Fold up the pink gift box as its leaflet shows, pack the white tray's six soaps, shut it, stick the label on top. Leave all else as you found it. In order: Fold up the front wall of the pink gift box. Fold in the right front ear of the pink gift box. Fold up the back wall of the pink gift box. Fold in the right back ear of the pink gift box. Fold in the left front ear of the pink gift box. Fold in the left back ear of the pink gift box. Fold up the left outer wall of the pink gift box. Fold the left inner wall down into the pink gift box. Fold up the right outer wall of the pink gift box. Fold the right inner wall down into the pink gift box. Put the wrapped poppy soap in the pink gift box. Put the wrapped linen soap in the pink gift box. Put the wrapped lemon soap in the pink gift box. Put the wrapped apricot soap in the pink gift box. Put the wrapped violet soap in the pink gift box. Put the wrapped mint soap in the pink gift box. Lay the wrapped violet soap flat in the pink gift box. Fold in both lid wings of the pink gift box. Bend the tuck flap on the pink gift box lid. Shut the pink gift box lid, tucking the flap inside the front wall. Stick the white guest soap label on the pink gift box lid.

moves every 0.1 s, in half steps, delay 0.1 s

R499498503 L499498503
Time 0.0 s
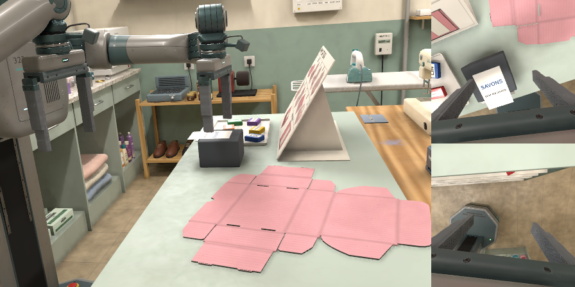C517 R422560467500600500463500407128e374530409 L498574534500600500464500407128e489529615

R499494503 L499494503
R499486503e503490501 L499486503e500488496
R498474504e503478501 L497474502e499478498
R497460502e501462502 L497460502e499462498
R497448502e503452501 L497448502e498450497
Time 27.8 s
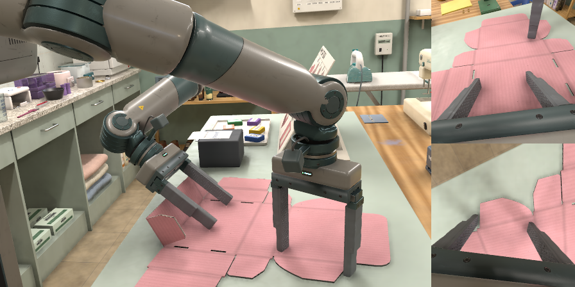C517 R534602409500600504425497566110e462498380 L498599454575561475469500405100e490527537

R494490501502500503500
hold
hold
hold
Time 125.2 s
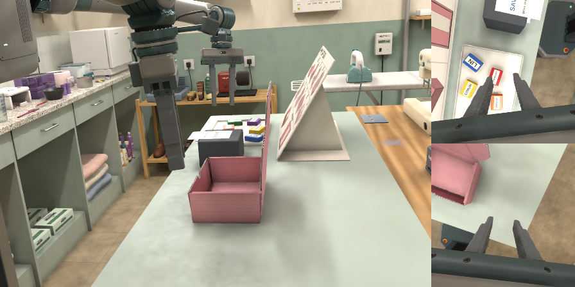C517 R482559419507600500506500400045e431470351 L503575593495598481401493491045e436490651

L513556506492552491500
L505528504496526493500
L500506500
hold
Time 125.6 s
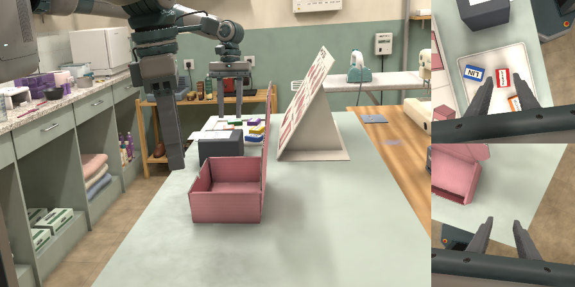C517 R482559419507600500506500400045e431470351 L507585595493597477404499526045e439494648

hold
hold
hold
L498500501
L499500503
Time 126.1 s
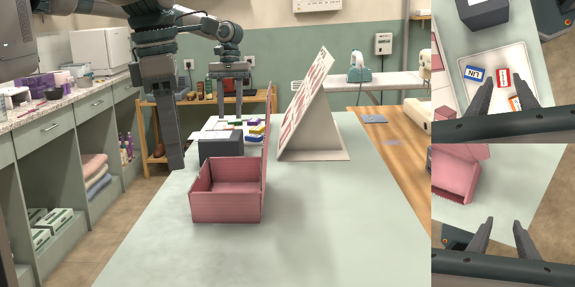C517 R482559419507600500506500400045e431470351 L507585595494597477404500527045e439495648

hold
hold
hold
L499534498500502500500
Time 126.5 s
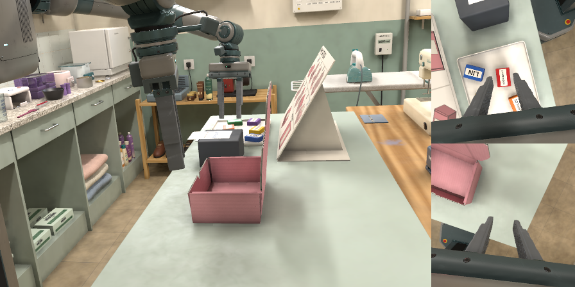C517 R481559419507600500506500400045e431470351 L507585595494597477404500527045e439495648

L498568497500506500500
L498578497
L499558498500502500500
L498536501
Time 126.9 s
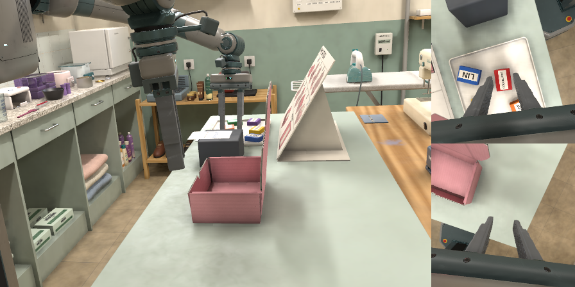C517 R482559419507600500506500400045e431470351 L507595595493597477404500529045e440499646

L497524499
L498514501
L497506499
hold
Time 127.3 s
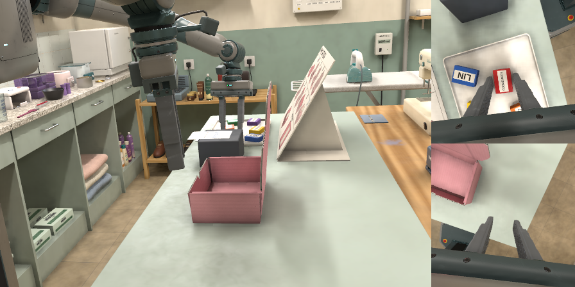C517 R481559419507600500506500400045e431470351 L507600595493597477404500529045e441502645

hold
L497498499500500500480
hold
hold
hold
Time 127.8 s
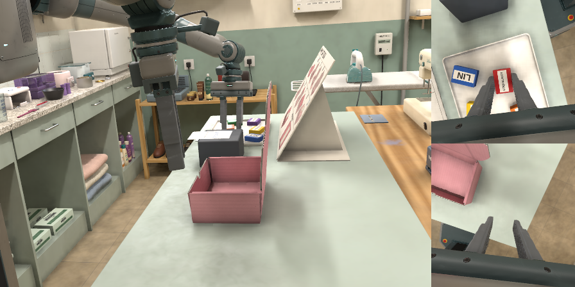C517 R481559419507600500506500400045e431470351 L507600595493597477404500529037e441502645

L498488501
L498474501
L500446500
L499418498e497462511
L499416498e501458509
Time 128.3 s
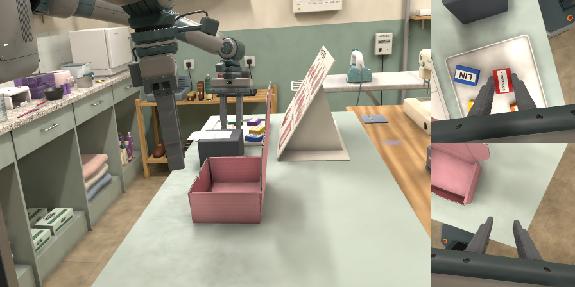C517 R482559419507600500506500400045e431470351 L507597595493597477404500529037e440501646

L497444499e502474503
hold
hold
hold
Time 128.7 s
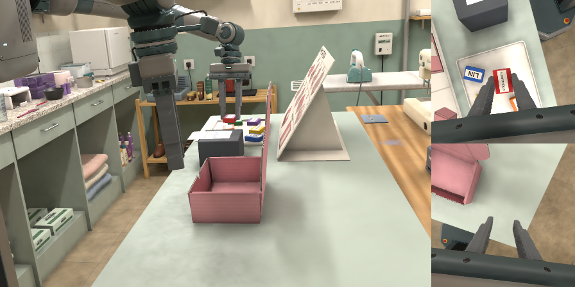C517 R481559419507600500506500400045e431470351 L507586595493597477404500529037e439495648

L497498499
L496472481503488501500
L496428451505466501500
L498410410510444501500
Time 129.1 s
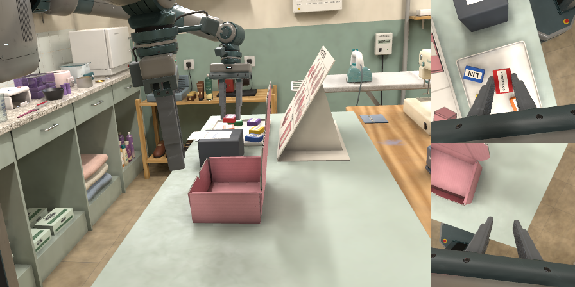C517 R482559419507600500506500400045e431470351 L507584593493597477403499525037e440493648

L496430377510430501500
L495464354510424501500e564490450
L494484345507422500500e574498437
L496490344505420501500e584500422
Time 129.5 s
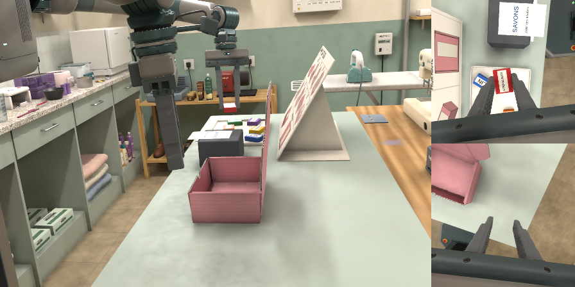C517 R481559419507600500506500400045e431470351 L507573576500598482401499490037e445491644

L495492340503418498500e581536412
L495494335501416497500e576580397
L498496329500414496500e575602376
L504498323498410492500e578590353
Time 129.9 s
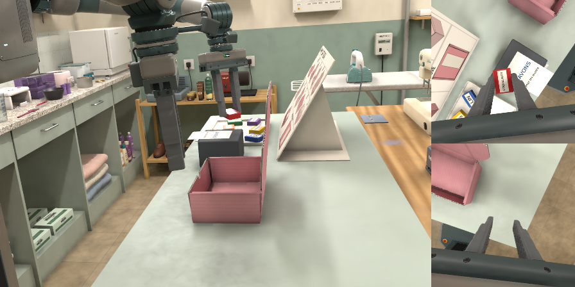C517 R482559419507600500506500400045e431470351 L507572544510599488420500439037e462500624

L510502317495406491500e578568335
L515504314494404490500e572552320
L520514316492418491500e559546314
L524528318495442491500e543540311
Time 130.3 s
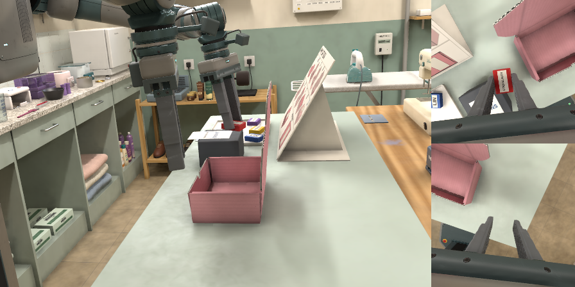C517 R482560419507600500506500400045e431470351 L509573513519598494465501406037e475511594

L525558350496468493500e521546343
L523596402497486495500e499556393
L516614456e484560446
L510604489
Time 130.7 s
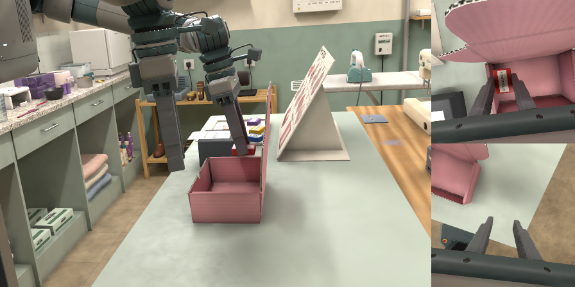C517 R481560418507600500506500400045e431470351 L513582489523597497484501401037e477517574

L504578502
L500556504
L499536503
hold
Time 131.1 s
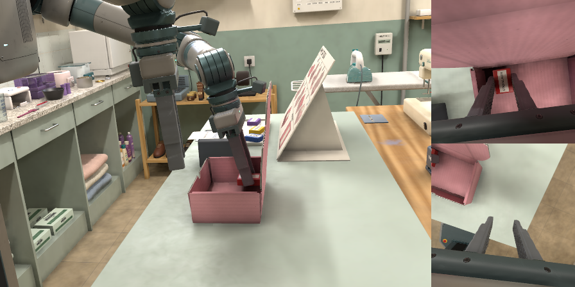C517 R481559419507600500506500400045e431470351 L514597487523597496484500401037e474525571

hold
hold
hold
L498498504
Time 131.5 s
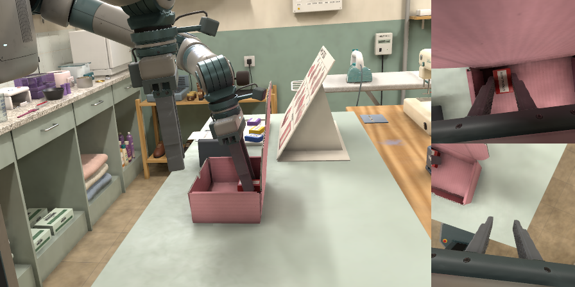C517 R481560419507600500506500400045e431470351 L514600487524597496484500401037e474526571

hold
L496498505
hold
L499498505
hold
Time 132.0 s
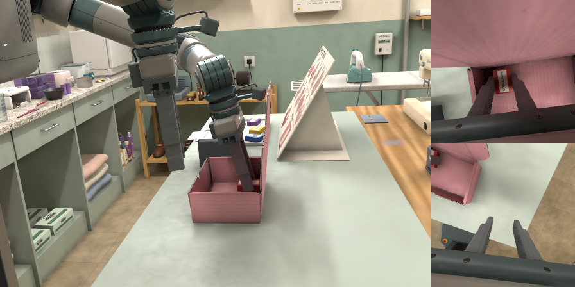C517 R481560419507600500506500400045e431470351 L514600487524597496484500401037e473526571

hold
hold
L498496501500500500515
L498496501500500500509
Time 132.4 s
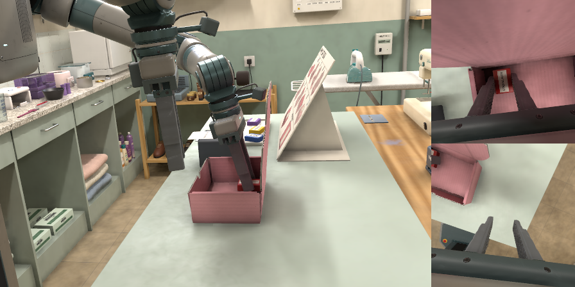C517 R481560419507600500506500400045e431470351 L514600488524597496484500401048e474526571

hold
hold
L497492502
L495464503
L494428506
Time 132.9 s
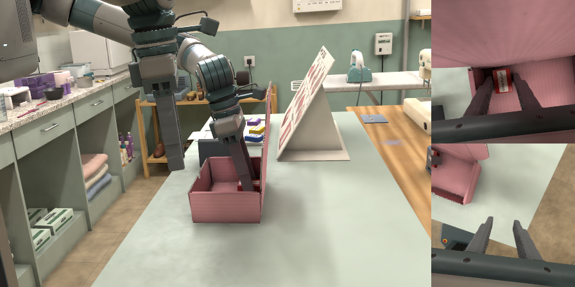C517 R481560419507600500506500400045e431470351 L514600488523597496484500401046e474526571

L487388517e522444524
L480368540500502500500e522430545
L475384583500508500500
L472418626501516502500
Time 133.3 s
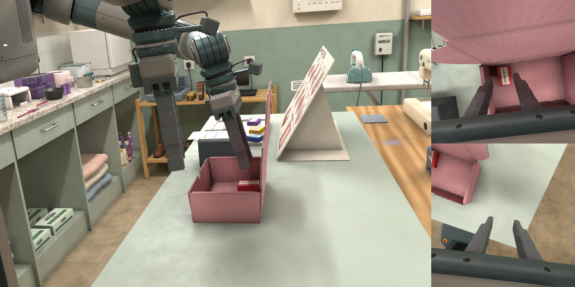C517 R482560419507600500506500400045e431470351 L513584490524597496484500401046e476518576

L475454657501522502500
L477474669501526502500
L488488672501526502500e439468660
L500494672501526502500
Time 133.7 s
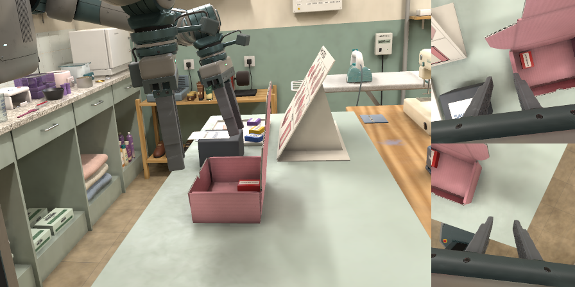C517 R481559419507600500506500400045e431470351 L509573513524597493473500404046e472511600

L518498671501524502500
L532500667501526502500
L543502665501526502500
L549504664500526500500
